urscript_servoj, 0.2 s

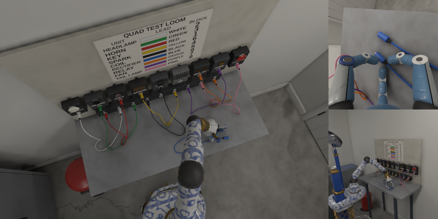R joints 21 35 -6 102 -52 48 -64, 442 -360 9, -16 -63 -76, 19 74 -65, 24, tips 0 -20 132, 18 9 132, -18 9 132. Torso joints 476. Base. Camera 260 15 1225, 30 -10 -95, -30 -95 0
servoj([0.3706, 0.6072, -0.1030, 1.7840, -0.9143, 0.8314, -1.1089])
rq_move(213)
set_thumb([0.000, -0.020, 0.132])
set_index([0.018, 0.009, 0.132])
set_middle([-0.018, 0.009, 0.132])
set_torso([0.476])
set_base([0.000, 0.000, 0.0000])

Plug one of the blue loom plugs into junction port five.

servoj([0.3683, 0.6157, -0.1065, 1.7817, -0.9187, 0.8325, -1.1030])
rq_move(227)
set_thumb([0.000, -0.016, 0.132])
set_index([0.013, 0.008, 0.133])
set_middle([-0.014, 0.008, 0.133])
set_base([0.000, 0.000, -0.0001])
